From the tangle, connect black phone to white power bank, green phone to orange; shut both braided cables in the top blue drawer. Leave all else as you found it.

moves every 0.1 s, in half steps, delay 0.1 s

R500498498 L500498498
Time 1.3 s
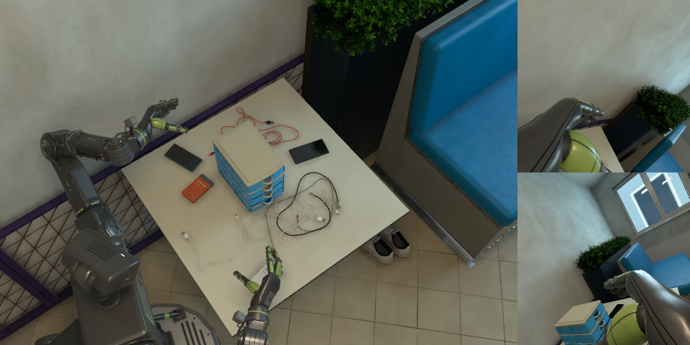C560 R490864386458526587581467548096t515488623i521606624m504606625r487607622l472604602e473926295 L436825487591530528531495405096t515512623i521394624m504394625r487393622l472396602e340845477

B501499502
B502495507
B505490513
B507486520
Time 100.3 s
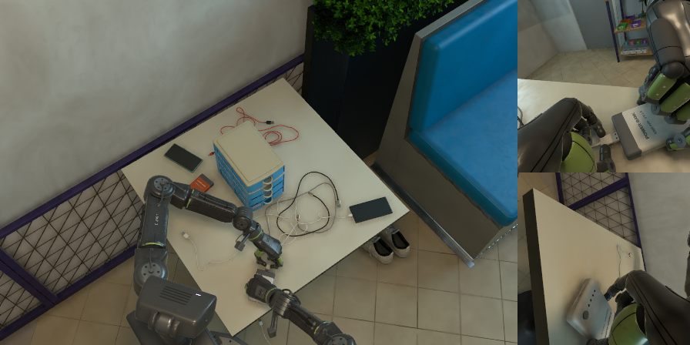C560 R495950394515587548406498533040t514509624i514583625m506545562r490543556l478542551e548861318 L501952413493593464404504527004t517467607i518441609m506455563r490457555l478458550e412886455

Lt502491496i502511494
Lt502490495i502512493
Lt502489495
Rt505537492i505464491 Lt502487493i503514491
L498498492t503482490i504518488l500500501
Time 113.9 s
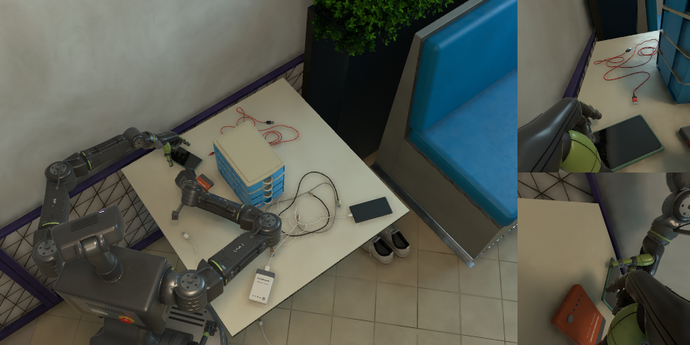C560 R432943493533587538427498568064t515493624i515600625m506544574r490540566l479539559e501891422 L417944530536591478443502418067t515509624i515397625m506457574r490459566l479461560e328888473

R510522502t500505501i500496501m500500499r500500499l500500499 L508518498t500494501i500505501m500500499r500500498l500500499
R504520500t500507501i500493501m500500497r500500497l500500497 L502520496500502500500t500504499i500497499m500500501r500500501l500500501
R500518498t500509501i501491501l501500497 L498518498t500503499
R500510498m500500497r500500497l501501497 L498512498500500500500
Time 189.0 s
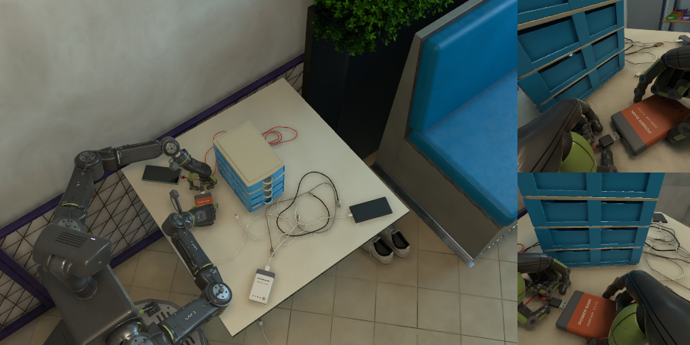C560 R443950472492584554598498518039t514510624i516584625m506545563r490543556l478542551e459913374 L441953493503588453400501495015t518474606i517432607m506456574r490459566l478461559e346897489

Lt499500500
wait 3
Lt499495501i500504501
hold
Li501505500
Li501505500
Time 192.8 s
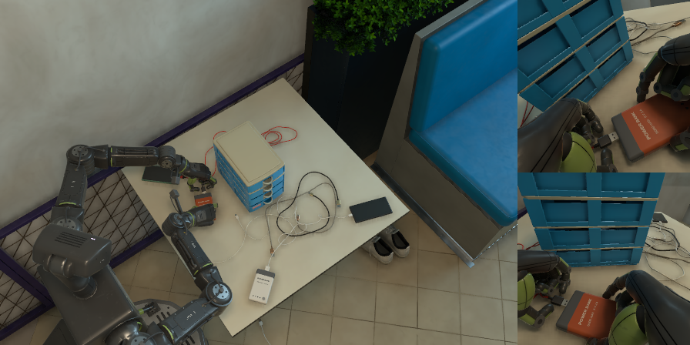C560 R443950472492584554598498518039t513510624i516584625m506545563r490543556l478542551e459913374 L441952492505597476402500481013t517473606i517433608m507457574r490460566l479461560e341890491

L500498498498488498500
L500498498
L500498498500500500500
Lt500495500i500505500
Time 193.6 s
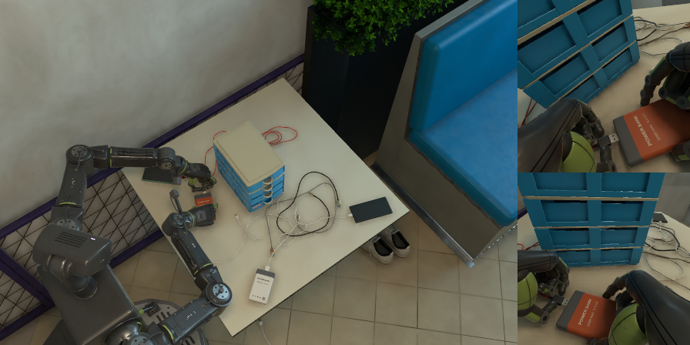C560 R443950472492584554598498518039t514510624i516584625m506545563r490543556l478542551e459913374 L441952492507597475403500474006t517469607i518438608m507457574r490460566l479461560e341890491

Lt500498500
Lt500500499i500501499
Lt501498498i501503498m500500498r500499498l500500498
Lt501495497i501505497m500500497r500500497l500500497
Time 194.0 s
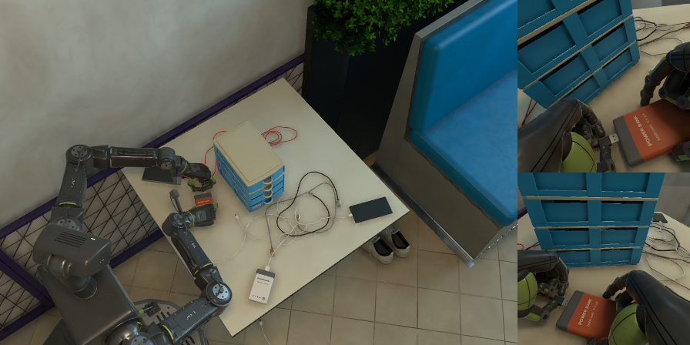C560 R443950472492584554598498518039t514510624i516584625m506545563r490543556l478542551e459913374 L441952492507597475403500474004t517468607i518441608m507457574r490460566l479461560e341890491

Lt501494497i501505497m500500497
Lt500493497i501507497m500500497r500500497l501500497
L498496500i501508497m500500497r500500497
L498494502m500500497l501499498
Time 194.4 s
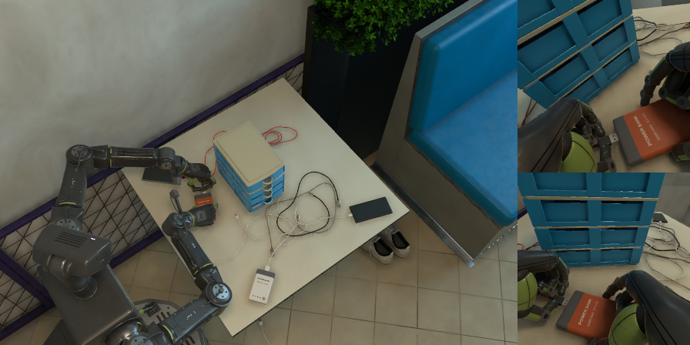C560 R443950472492584554598498518039t514510624i516584625m506545563r490543556l478542551e459913374 L441952492507597475403500474003t518467606i518441608m507457571r491460563l479461557e341890491

L498494504498502500500m500500497r499500497l500500498
L498496504494504500500
L496498502488510498500i502508495m500500497r500499497l500500498
L496500500480516498500
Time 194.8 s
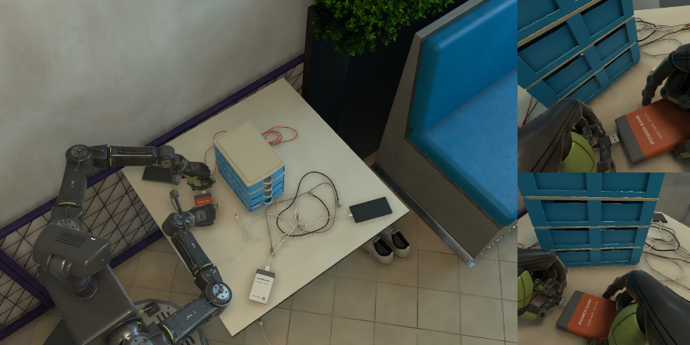C560 R443950472492584554598498518039t514510624i516584625m506545563r490543556l478542551e459913374 L441951493507596473403500476003t518467607i518441609m507457567r490460559l479461554e341890491

L498500500476518498500
L500500498476518496500i501508496m500499498r499499498l500499499
L500500498476520496500
L498500498476518496500
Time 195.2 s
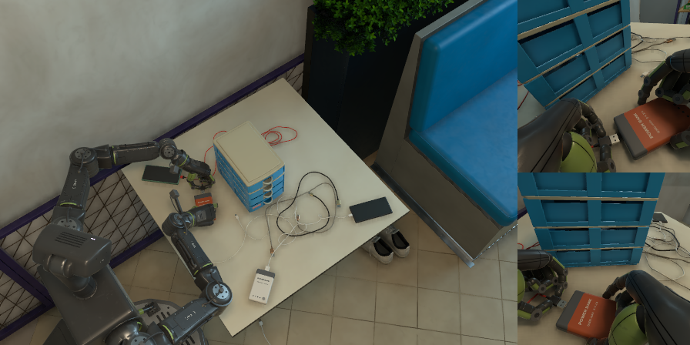C560 R443950472492584554598498518039t513510624i516584625m506545563r490543556l478542551e459913374 L440951493504590457401499488003t518467607i519441608m507457564r490459557l479460552e344894490

L498500498484512498500m500499499r500498499l500499499
hold
L500498498500500500500
hold
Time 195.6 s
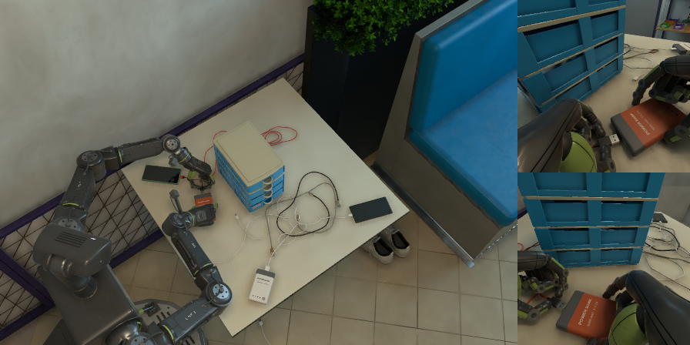C560 R443950472492584554598498518039t513510624i516584625m506545563r490543556l478542551e459913374 L440951492502585447400500497004t518467607i518441608m507455563r490457556l478459551e348897489

L500498498500500500500t501492496i502509495l500499500
L500498496494504500500t501490495i502510494
L502496494488506500500
L502498494490504500500t501489495i502511494
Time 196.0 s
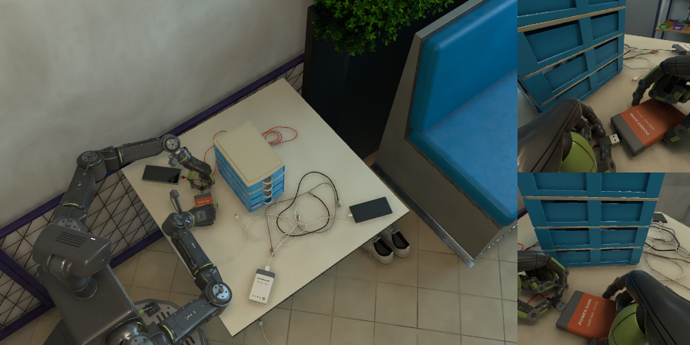C560 R443950472492584554598498518039t514510624i516584625m506545563r490543556l478542551e459913374 L440951492501584446400500498004t518467607i518441608m507455563r490457556l478458551e349897489

L500498494
L500498494t500493497i501508496
Lt500494497i501507496
L500500496
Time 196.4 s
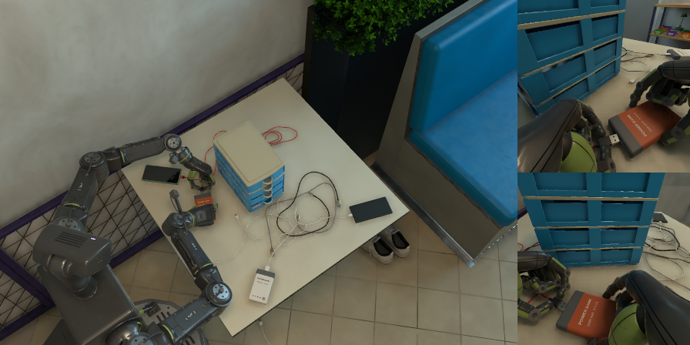C560 R443950472492584554598498518039t513510624i516584625m506545563r490543556l478542551e459913374 L440951491500581442400500500004t518467607i518441608m507455563r490457556l478458551e350898488

L500502496
L500502496t501493497i502508496
L500502496t501492496i502509496
L500502496t501491495i502510495
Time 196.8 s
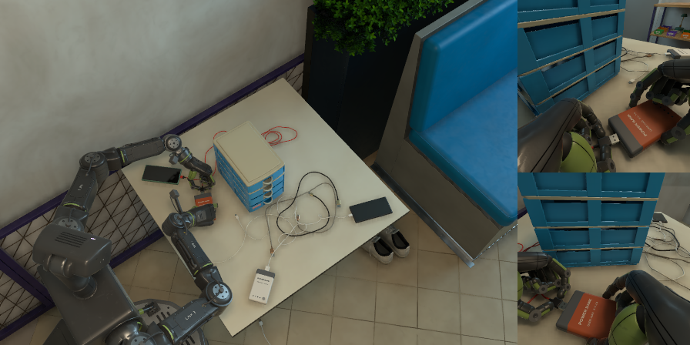C560 R443950472492584554598498518039t513510624i516584625m506545563r490543556l478542551e459913374 L440951491500581442400500500004t518467607i518441608m507455563r490457556l478458551e350899488

L500502494t501489494i502511494
L502500496504500500500t501488494i502512494
L504496496506500500500
Rt498537492i503463491 L504496496506502500500i500512493
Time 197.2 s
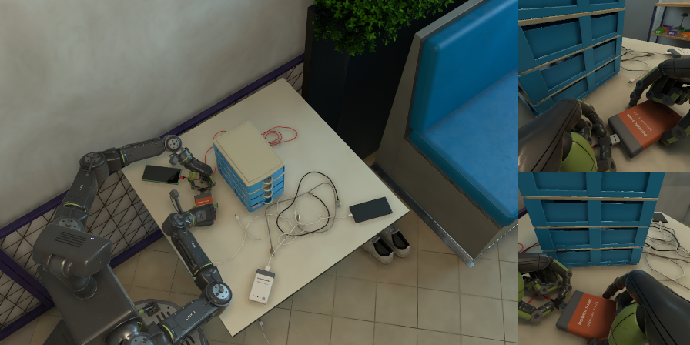C560 R443950472492584554598498518039t513510624i516584625m506545563r490543556l478542551e459913374 L441952491501582443400501500004t518467607i520442608m507455563r490457556l478458551e350899488

L502496498t501488494
L504496498504500500500
L504498500504498500500
L500498498502490500500t501490494i502510494
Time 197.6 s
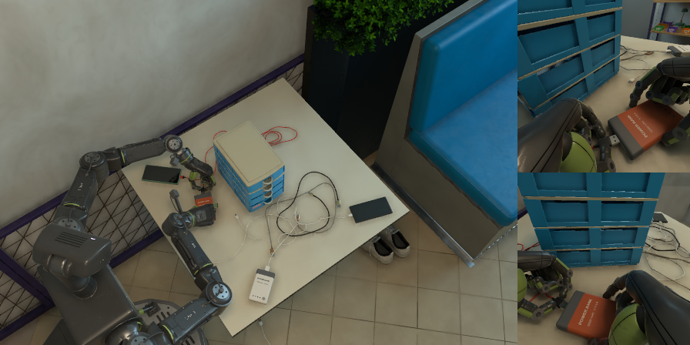C560 R443949472492584554598498518039t513510624i515584625m506545563r490543556l478542551e459913374 L441951491500584445400500501004t517467607i518442609m507455563r490457556l478458551e351898489

L498496498502482500500t502488494i503511494
R498506496 L496496498502480500500i502512493e468486504
L496496498502480500500t502491496i501509495
L496496496502480500500t501493497i500508496
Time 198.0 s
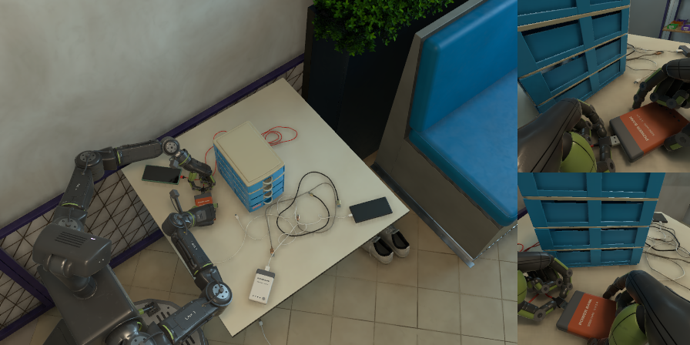C560 R443949472492584554598498518039t513510624i515584625m506545563r490543556l478542551e459913374 L441951491505585447400500490004t517467607i520442609m507455563r490457556l478458551e346897489

L496496496502480500500t502494497i502507496
L496498494502486500500
L496498492502492500500i501507496
L498498492500496500500t501493497
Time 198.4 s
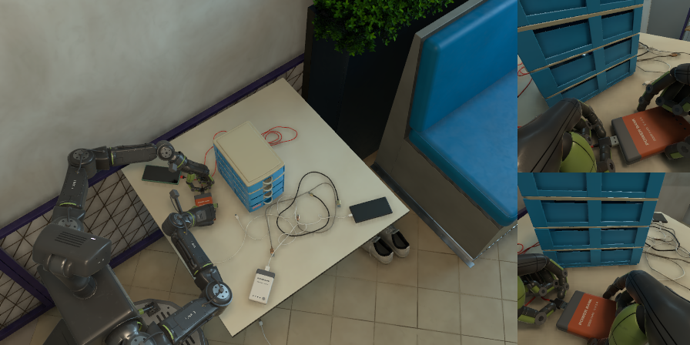C560 R443949472492584554598498518039t513510624i515584625m506545563r490543556l478542551e459913374 L440951491512585449402500478004t517467607i519442609m507455563r490457556l478458551e341894489

L498498490500496500500t501492496i501508495
L500498490500500500500t502491496i502509495
Lt502490495i502511494
L500500492500504500500t502489494i502512493
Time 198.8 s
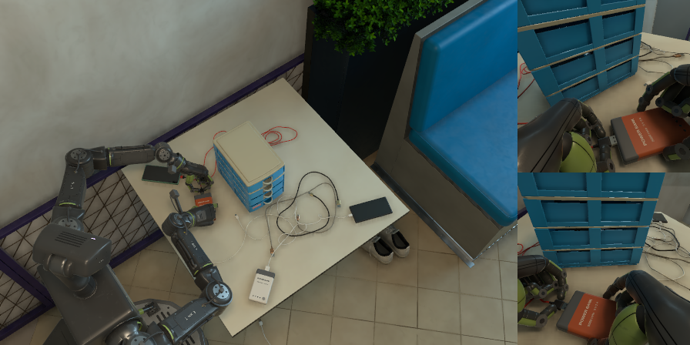C560 R443949472492584554598498518040t513510624i515584625m506545563r490543556l478542551e459913374 L440951490514585450403500474004t517467607i518442609m507455563r490457556l478458551e339894489

Lt502487494i503513493
hold
hold
Li496512492
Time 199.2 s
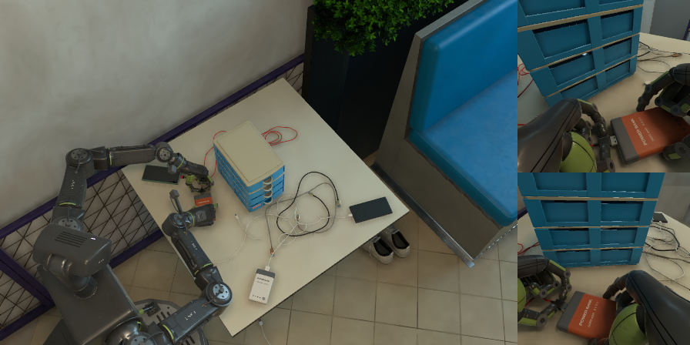C560 R443949472491584554598498518040t512510624i515584625m506545563r490543556l478542551e459913374 L440951490513585450403501476003t517467607i522442609m507455563r490457556l478458551e339894489

hold
Lt505483490i497517488
R500506500 L498500496t507480488i504519487
L496500494t506480487
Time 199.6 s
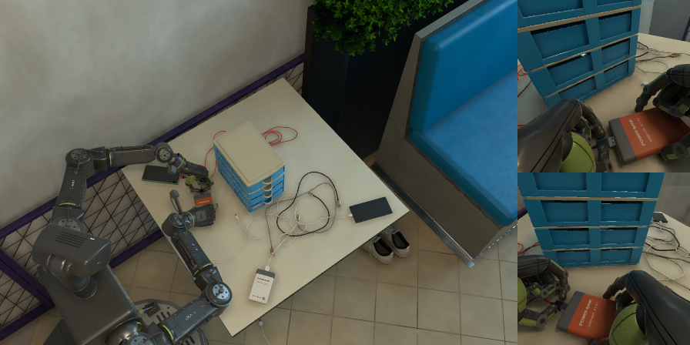C560 R443949472491584554598498518040t512510624i515584625m506545563r490543556l478542551e459913374 L440951489513585449403501476004t514467607i518442609m507455563r490457556l478458551e339894489

L494500492i504520486
R498508502 L496502490
R498508504 L500502486500498500500
R498508506 L502502482
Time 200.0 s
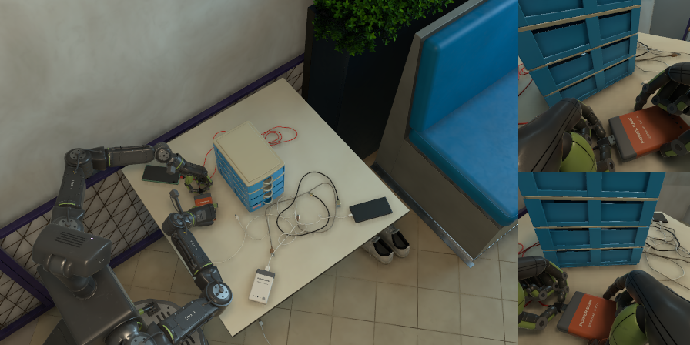C560 R443949472491584554598499518040t511510624i515584625m506545563r490543556l478542551e459913374 L439951489513585450403501476004t517467607i518442609m507455563r490457556l478458551e338894489

R498508508t502537492 L504504480
R496508510e492494512 L504506478498500502500
R496508512t507537492i505464492 L504506474498498502500
R496508512 L504508470498498500500
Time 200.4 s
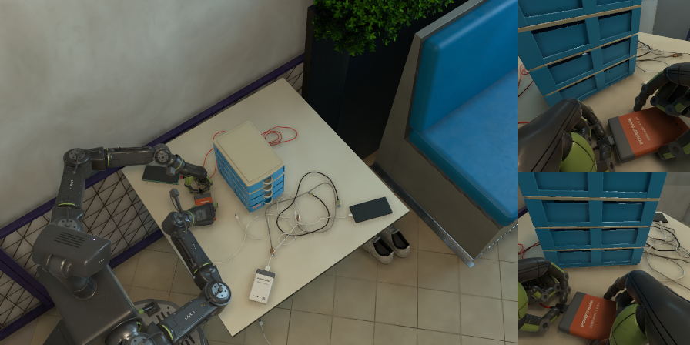C560 R442949472491584554598499518040t509510624i513584625m506545563r490543556l478542551e458912375 L439951489515586450403501474004t517467607i518441609m507455563r490457556l478458551e338893489

R496508512 L506510470
R494508514 L506510470498502502500
L506510472498500502500
R494508514 L506512472
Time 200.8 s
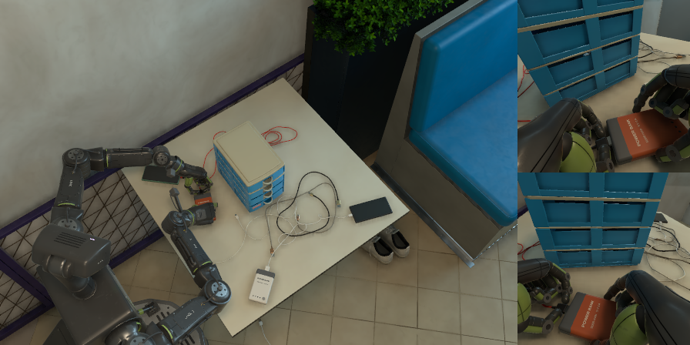C560 R443949473492584553598499518040t508510624i513584625m506545563r490543556l478542551e458911375 L439951488517586451404502470004t516467607i518441609m507455563r490457556l478458551e337893489

hold
hold
Rt509540491i506461491 L508512474t505479487i505522485
Rt509541490i506460490 L510512474t505478487
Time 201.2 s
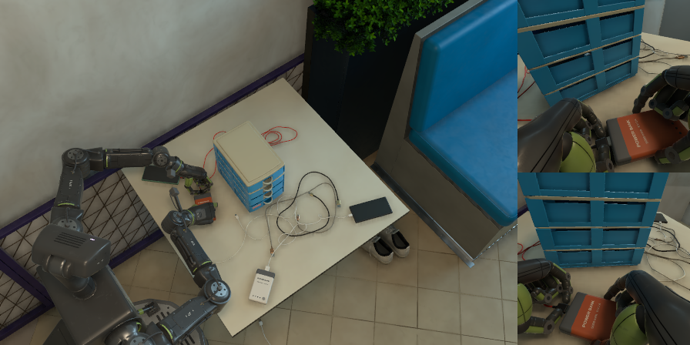C560 R442949473492584553598498517040t508510624i513584625m506545563r490543556l478542551e458911375 L440951488517586451405502469004t515467606i518441609m507455563r490457556l478458551e337893489

R494508514 L510510472
R494508516 L508510470
L508512470
R494508516 L508514474
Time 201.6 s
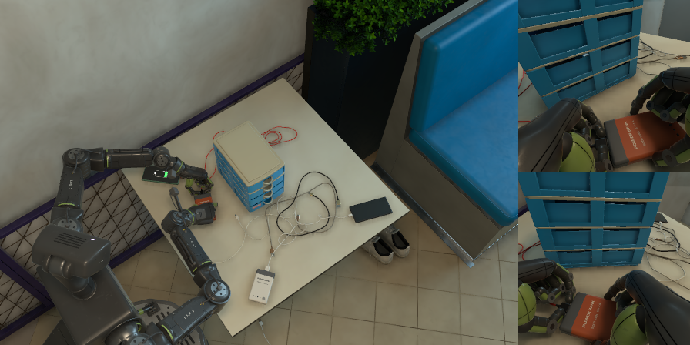C560 R443949473492584553598498517039t508510623i513584625m506545563r490543556l478542551e458911376 L440951487517586451405502469004t514466606i518441609m507455563r490457556l478458551e337893489

hold
R494508516 L506512472
hold
R494508516
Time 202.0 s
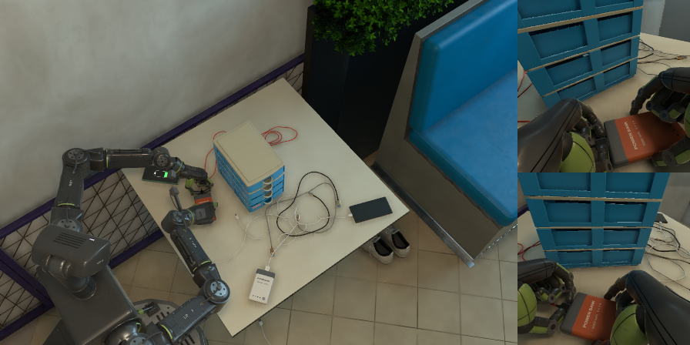C560 R442949473492584553598498517039t507510623i512584625m506545563r490543556l478542551e458911376 L440951487518586451405502469004t514466606i518441609m507455563r490457556l478458551e337893489

hold
hold
R496508510 L506510480
R496508504 L504506488
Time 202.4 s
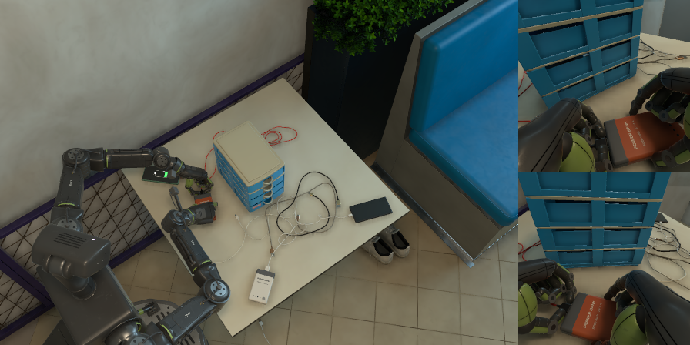C560 R442949473492584553598499517039t507510623i513584625m506545563r490543556l478542551e458911376 L440951487517586451405502469004t514466606i518441609m507455563r490457556l478458551e337893489

R498508500 L502502498
R498508496 L500500504
R500508494 L500500506
L498500506
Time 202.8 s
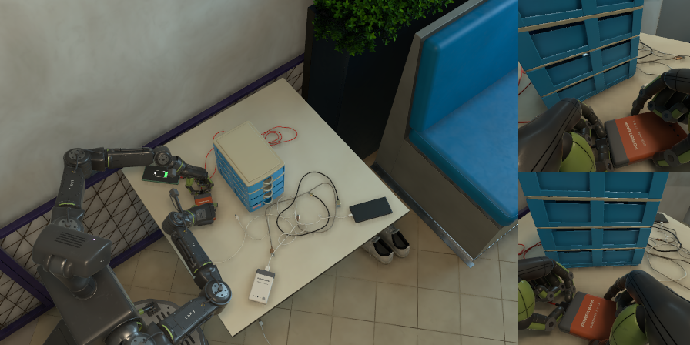C560 R442949473491584554598498518040t510510624i513584625m506545563r490543556l478542551e458912375 L440951487516585450404501471004t515467607i518441609m507455563r490457556l478458551e338893489

hold
R500506496t504542490
hold
hold
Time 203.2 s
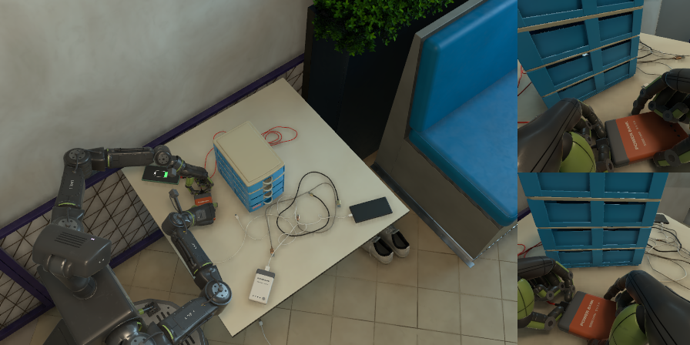C560 R442949473492584554598497519040t512510624i513584625m506545563r490543556l478542551e458912375 L440951487516585450404501471004t515467607i519441609m507455563r490457556l478458551e338894489

R502502496t501522498i503479498 L500498502t502488494i502512493
R502500496t501500500i500499500 L502498498t499500500i500501500
R502498496t500498500i500502500 Lt500502500i500498500
Rt500497500i499504500 Lt500505501i499495500
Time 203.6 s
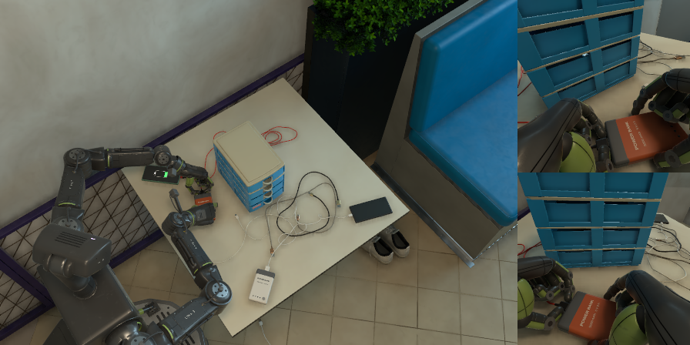C560 R443949473492584554598498519041t512508624i513584625m506545563r490543556l478542551e458912375 L440951487516585450404501471004t515467607i519441609m507455563r490457556l478458551e338893489

Rt501490500i500510500m500499503r500499502l500499501 L500498498t500510501i499488499m500501503r500501502l500501501
Rt502486500i501514500m500499506r500497503l501498505 Lt501509501i499491499m500501507r500503504l501502505
Rt503490500i502508500r500498506l500498503 Lt501503499i499495499m500502507r500501505l500501503
Rt502498500i502502500m500500506r500499504l501498505 Lt502499498m500501507r500501503l501502505
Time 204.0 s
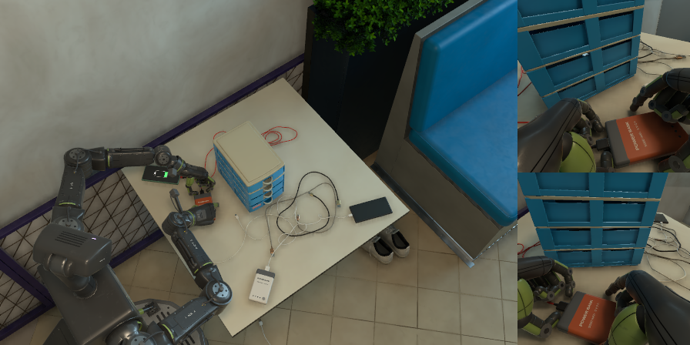C560 R443950472492584554598498518060t513496624i513597625m506544567r490541558l478541554e459912374 L440951488516585450404501471018t515476608i517431608m507456567r490459559l478460554e338893489

Rm500500505l500499504 Lm500500505r500500502l501501504
Rm500499505r500501504l501499504 Lr500500502
Rt500501500 Lt501499500i500501500r500500502
R498494498l501500502 L500494498r500500502l500500502
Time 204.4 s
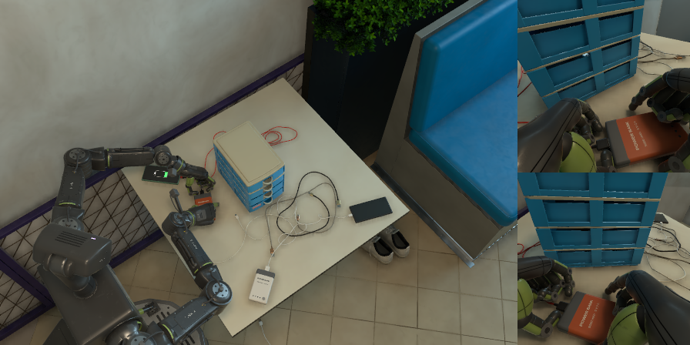C560 R443949472492584554598498518058t515497624i515597625m506544573r490541563l478539558e459912374 L440951488516585450404501471016t517475606i517431608m507457573r490459562l479461558e338893489

R500478496r500500502 L500478498r500500502
R502460494r500499501 L500460500m500500501r500500502
R506444482500498498500r500499501e524468500 L500448502r500500502e494474504
R516438470502496494500e538458490 L500446504500498500500
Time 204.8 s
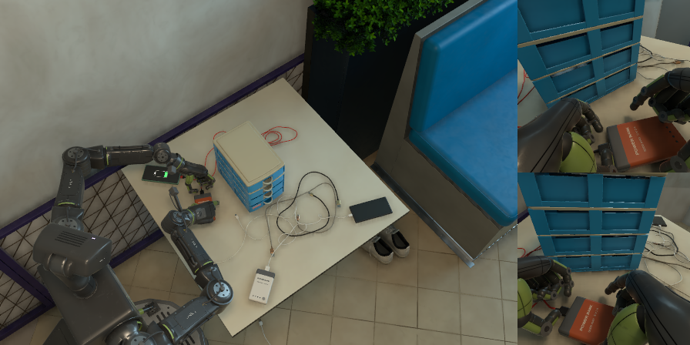C560 R443944472492584554598498519058t515497624i515597625m506543574r490541566l479539560e459911374 L440945488516585450404501471015t517474606i517432608m507457574r490459564l478461560e337892490

R536442450502492486500e552464464 L506450496502494498500r500501501
R554450432502488480500e562470440 L510462482502490498500
R564454422502486478500e566470424 L512466476504490498500
R564454422502486476500e564468416 L510468476504490498500
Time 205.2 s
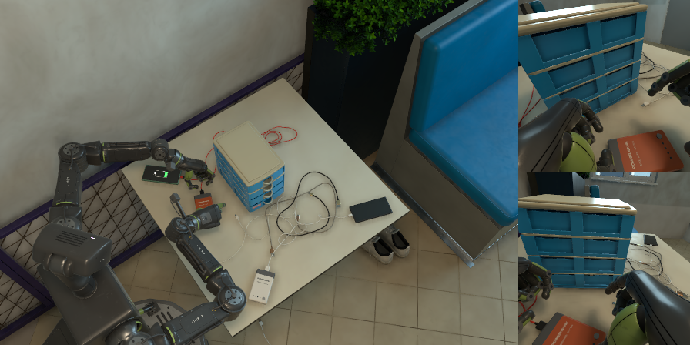C560 R452932460498584554596486525058t515497624i515597625m506543574r490540566l479539560e470903367 L442937486519586452406502466015t517474606i517432608m507457574r490460566l479461560e335887491

R564454422502484476500e556466410 L510468478504490498500
R564456422502484476500e550466402 L510468478502490496500
R566456422502484476500e542464396 L512468476502488496500
R566456422502484476500e534460390 L512472472504486498500t500496500i500504499
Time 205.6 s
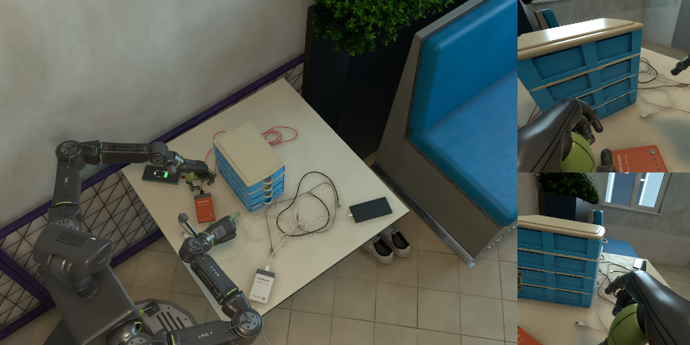C560 R466923444506583556589470535058t515497624i515597625m506543574r490540566l479539560e483896347 L444930482524586456409505459015t517474606i517432608m507457574r490460566l479461560e334884491

R566454422500484474500e524458388 L516472470506484496500t500495499i501506498m500500499r500500499l500500499
R564456422496486474500e514458390 L516478466506480496500t500497500i500503500m499500500r500500501l501500500
R564456422492486476500e504456388 L518482462506476494500t501495498i501506498m500500499r500500499l500500499
R566456422490486476500e494454390 L520482458508472494500t500500501i500499501m500500501r500500501l501500500
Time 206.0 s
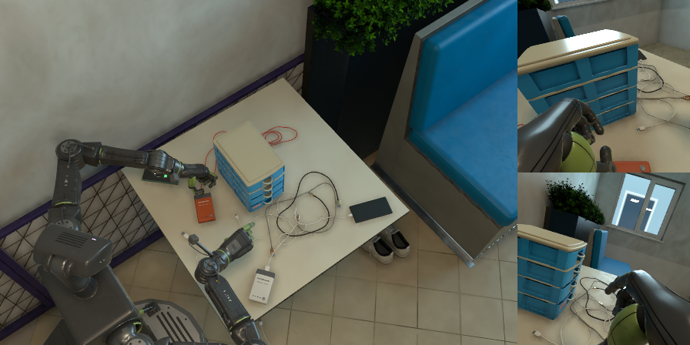C560 R479915429514582556578456544058t515497624i515597625m506543574r490540566l479539560e489887323 L447926477531587462414508449008t517470606i518437607m506457574r490460565l479461559e335882491

R566456422490486476500e484458390 L524484456510470492500t500496499i501506498m500500499r500500499l500500499
R566458422490486476500e476460390 L524484456510470492500t500503501i500497501m500500501r500500501l500500501
R566456422490486476500 L524484456508470492500
R566458422488486476500 L522486460508470492500t500503501i499496501
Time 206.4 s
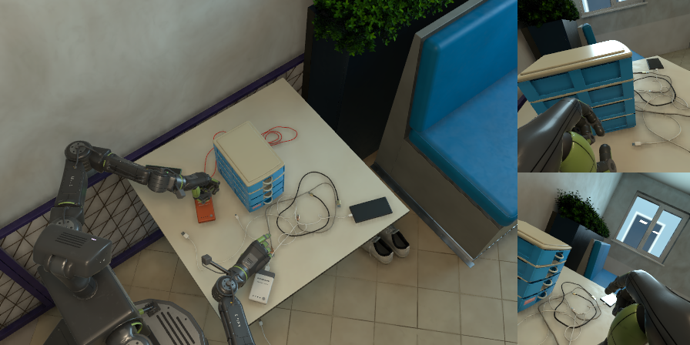C560 R494906413523582552565447555058t515497624i515597625m506543574r490540566l479539560e486878299 L452923469542587475427516433004t518467605i518440606m506457574r490460565l479461559e342885491

R566454424488486474500 L514486474506480494500
R560458428490486476500
R536472456494492486500
hold
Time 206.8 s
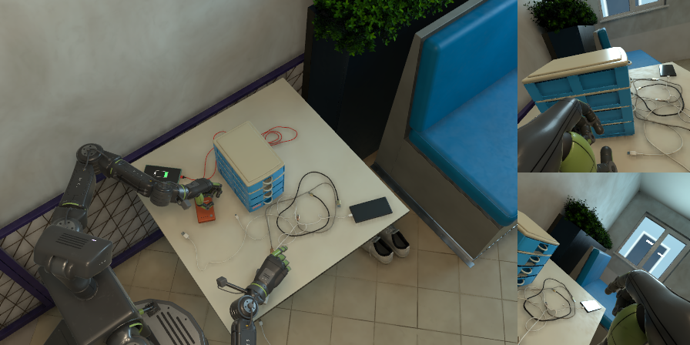C560 R508897397532582548548442566058t515497624i515597625m506543574r490540566l479539560e477873281 L456921464548586485438521424009t518470606i518436607m506457575r490460566l479461560e350889491

R500498500 L498500502
hold
hold
hold
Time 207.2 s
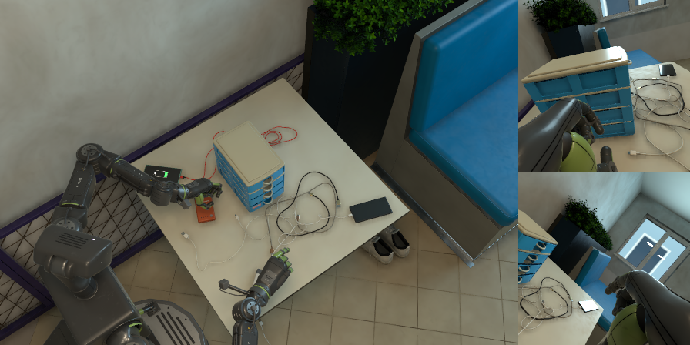C560 R510896395533582548547442567058t515497624i515597625m506543574r490540566l479539560e476873279 L456921464548587485438521424009t518470606i518436607m506457575r490460566l479461560e350889491

R494498500
R494500502 L496498500
hold
hold
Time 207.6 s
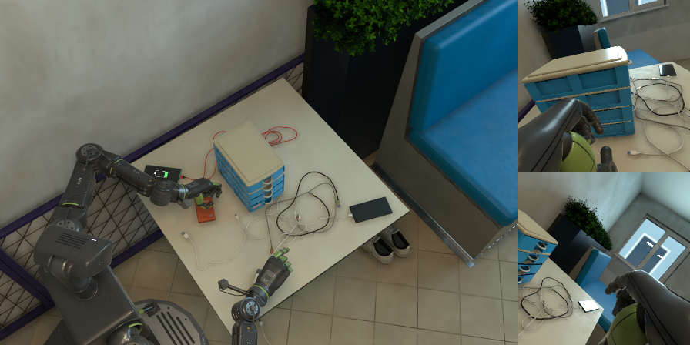C560 R510896395533582548547442567058t515497624i515597625m506543574r490540566l479539560e476873279 L455921464548587485438521424009t518470606i518436607m506457575r490460566l479461560e350889491

hold
B500499501
L498498500 B500496503
B499492505
